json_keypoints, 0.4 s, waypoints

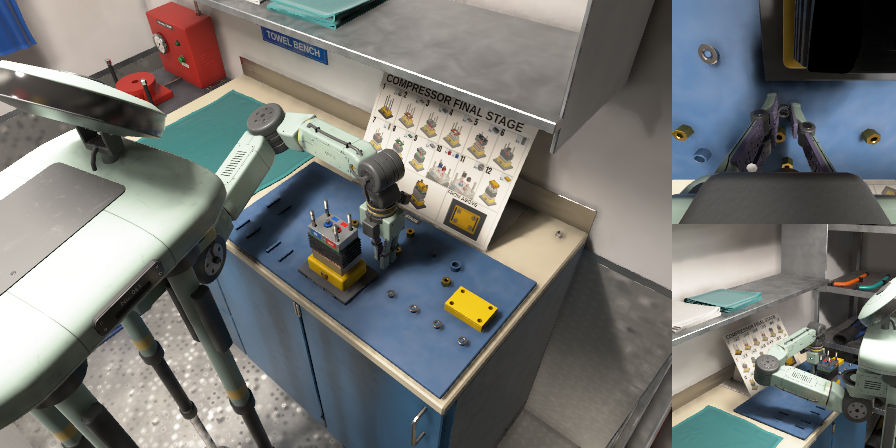R 471 -324 33, 0 0 -100, 26 97 0, 14. Base. Camera -229 -675 912, 59 40 -70, 48 -87 -9
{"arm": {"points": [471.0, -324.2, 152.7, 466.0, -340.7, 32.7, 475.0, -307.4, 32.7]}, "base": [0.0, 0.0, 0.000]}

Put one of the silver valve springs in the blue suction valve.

{"arm": {"points": [470.4, -312.8, 236.7, 473.2, -326.6, 116.7, 468.2, -299.1, 116.7]}}
